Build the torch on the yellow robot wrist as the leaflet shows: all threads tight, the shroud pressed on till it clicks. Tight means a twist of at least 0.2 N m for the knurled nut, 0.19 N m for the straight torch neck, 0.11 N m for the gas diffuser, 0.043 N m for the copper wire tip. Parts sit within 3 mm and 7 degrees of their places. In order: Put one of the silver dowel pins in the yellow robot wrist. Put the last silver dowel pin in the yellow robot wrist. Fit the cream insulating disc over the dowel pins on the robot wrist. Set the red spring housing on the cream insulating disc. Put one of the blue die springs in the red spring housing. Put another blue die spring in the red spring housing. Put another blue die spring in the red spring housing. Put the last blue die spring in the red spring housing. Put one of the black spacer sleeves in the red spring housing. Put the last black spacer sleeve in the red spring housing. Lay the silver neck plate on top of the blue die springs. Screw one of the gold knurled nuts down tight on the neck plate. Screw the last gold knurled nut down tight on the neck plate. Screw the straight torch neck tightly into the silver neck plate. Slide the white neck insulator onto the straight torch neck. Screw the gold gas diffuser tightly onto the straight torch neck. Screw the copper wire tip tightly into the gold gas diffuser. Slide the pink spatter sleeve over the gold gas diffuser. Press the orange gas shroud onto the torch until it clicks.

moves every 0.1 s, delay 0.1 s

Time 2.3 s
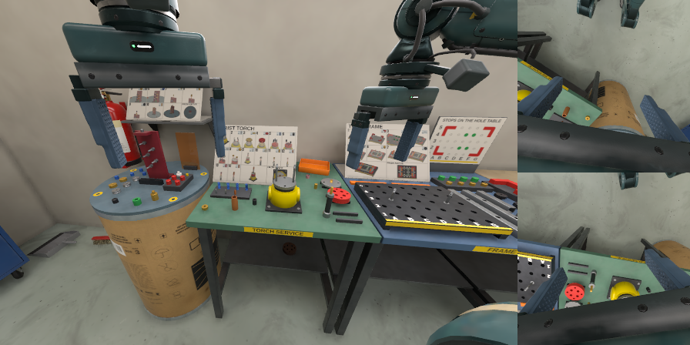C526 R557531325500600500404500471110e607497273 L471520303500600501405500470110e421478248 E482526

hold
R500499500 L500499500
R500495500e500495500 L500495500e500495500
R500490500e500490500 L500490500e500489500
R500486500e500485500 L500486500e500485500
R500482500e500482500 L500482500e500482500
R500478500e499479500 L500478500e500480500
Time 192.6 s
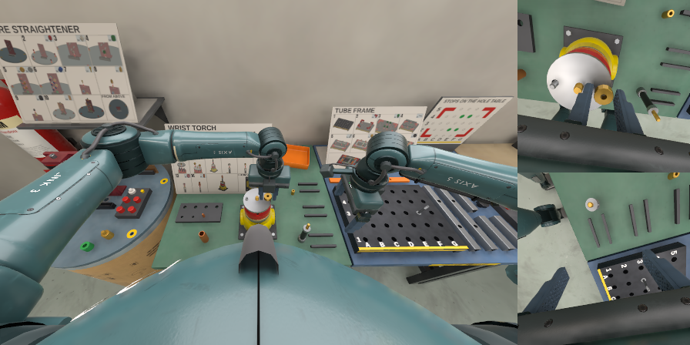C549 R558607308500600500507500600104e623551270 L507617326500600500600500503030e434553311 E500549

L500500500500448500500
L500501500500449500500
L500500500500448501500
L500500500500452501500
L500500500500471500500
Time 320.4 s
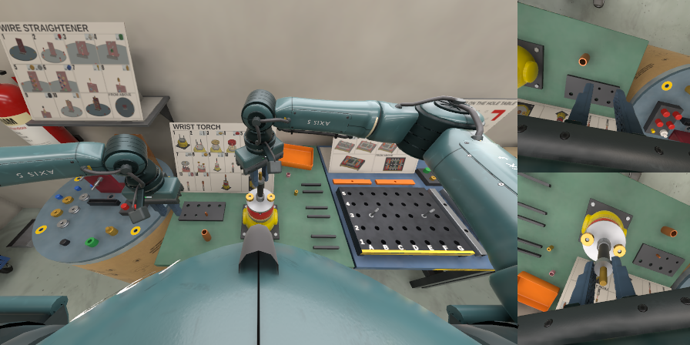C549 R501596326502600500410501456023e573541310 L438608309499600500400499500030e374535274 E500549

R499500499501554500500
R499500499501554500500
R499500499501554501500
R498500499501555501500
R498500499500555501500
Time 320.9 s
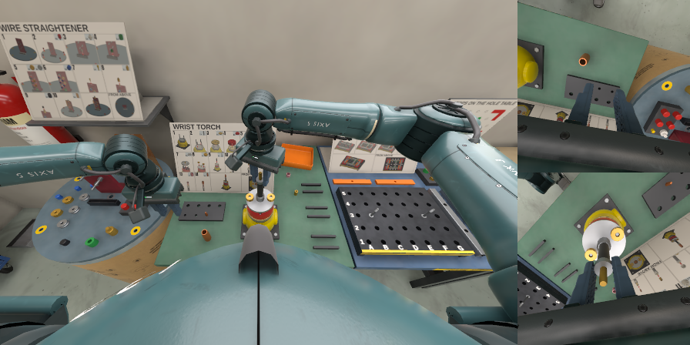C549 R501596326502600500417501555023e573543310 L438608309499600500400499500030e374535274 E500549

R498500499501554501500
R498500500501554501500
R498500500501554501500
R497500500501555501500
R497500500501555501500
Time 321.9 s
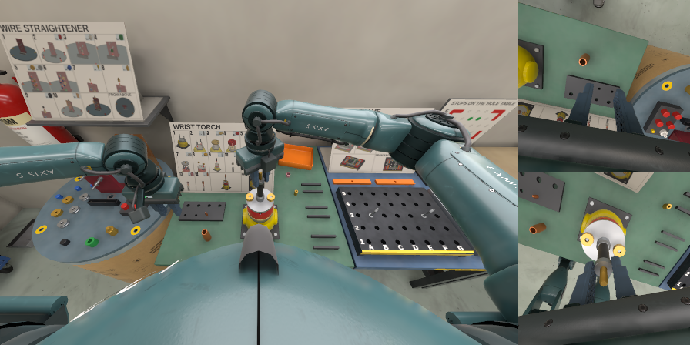C549 R501596326501600499590499545023e573547309 L438608309499600500400499500030e374535274 E500549

R498500501501555500500
R499500501501554500500
R499500501501554500500
R499500501501555500500
R499500501501555500500
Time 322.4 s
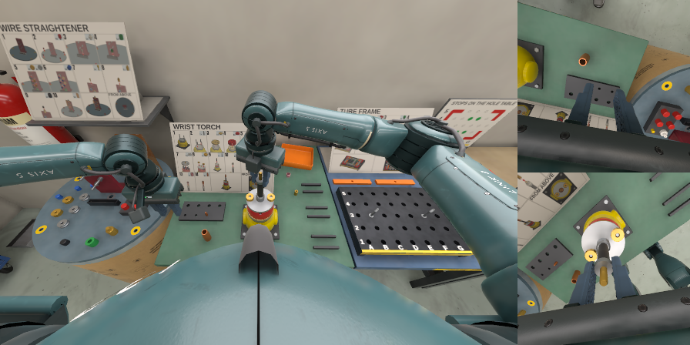C549 R501596326501600500583499445023e573550309 L438608309499600500400499500030e374535274 E500549

R500500501501555500500
R500500501501551500500
R500500501501531500500
R500500501501511500500
hold
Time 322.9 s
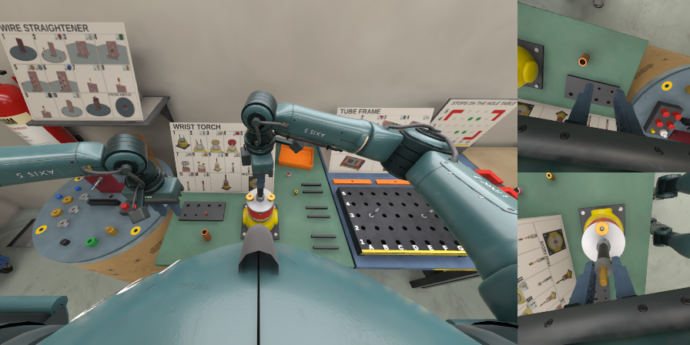C549 R501596326501600500509500400023e572553308 L438608309499600500400499500030e374535274 E500549

hold
R500500500501499500510
R500500500501499500508
hold
R500500500500500500500
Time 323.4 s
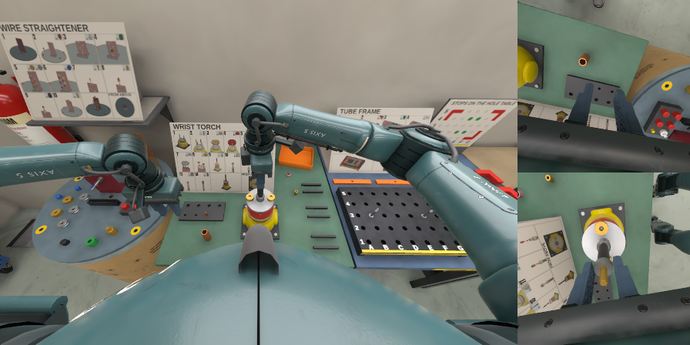C549 R500596326501600500508500400031e572553308 L438608309499600500400499500030e374535274 E500549

R500500500500497500500
R500500500500477500500
R500500500500456500500
R500500500499447500500
R500500500499446500500
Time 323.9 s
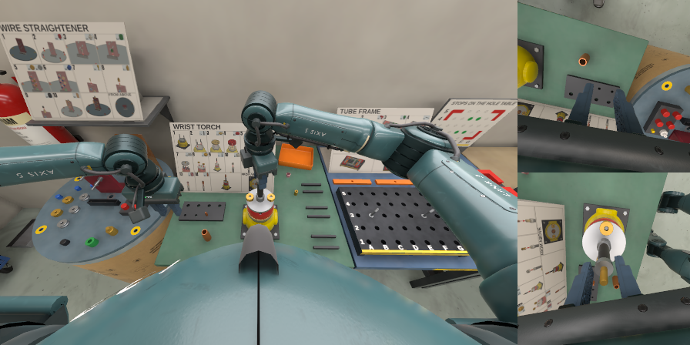C549 R501596326501600501541500409031e572552308 L438608309499600500400499500030e374535274 E500549

R500500500500446500500
R500500500500445500500
R500499500500445500500
R500500500500445500500
R500500500499445500500
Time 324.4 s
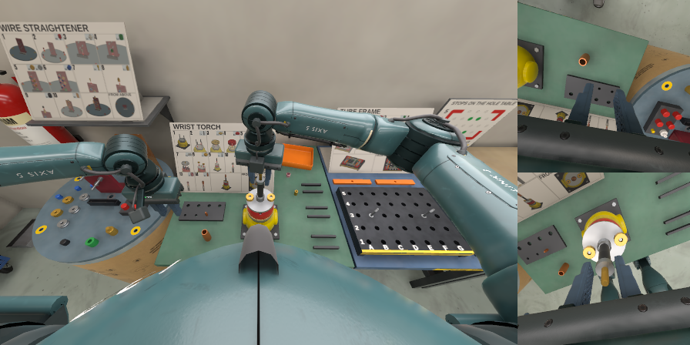C549 R501596326501600501599499490031e573549309 L438608309499600500400499500030e374535274 E500549

R500500500499446500500
R500500500500446500500
R500500500500445500500
R500500500500445500500
R500500500500446500500
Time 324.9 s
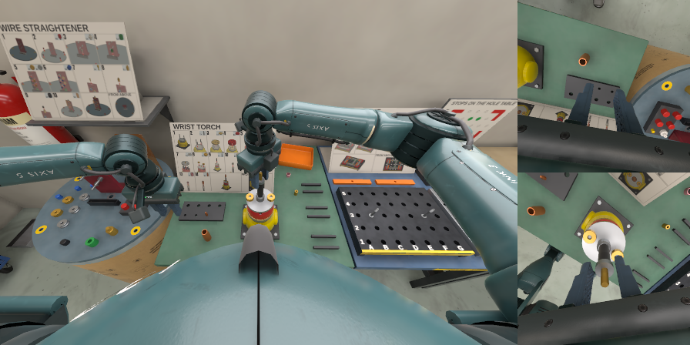C549 R501596326501600500558499581031e573546309 L438608309499600500400499500030e374535274 E500549

R500500500499446500500
R500500500499445500500
R500500500500445500500
R500500500500446500500
R500500500500446500500
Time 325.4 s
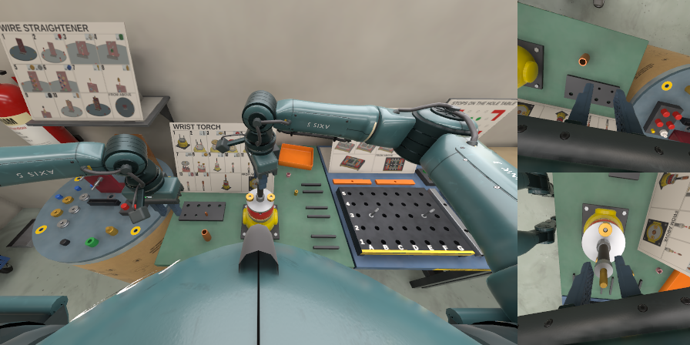C549 R501596326501600500459500591031e574544310 L438608309499600500400499500030e374535274 E500549

R500500500500445500500
R500499500499445499500
R500499500499445499500
R499500500500446500500
R500501500500446500500
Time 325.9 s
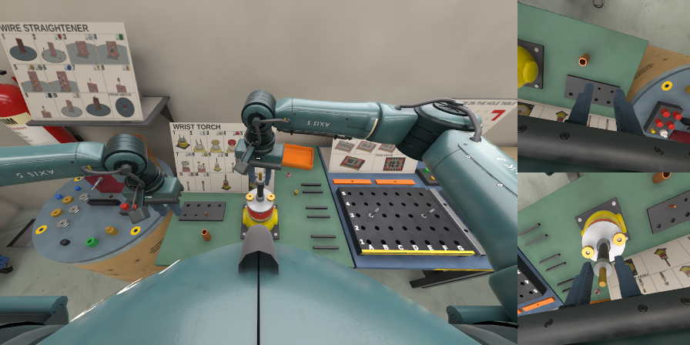C549 R501596326501600500401501510031e573542310 L438608309499600500400499500030e374535274 E500549

R500500500499445500500
R500500500499445500500
R500500500500446500500
R500500500500449500500
R500500500500469500500
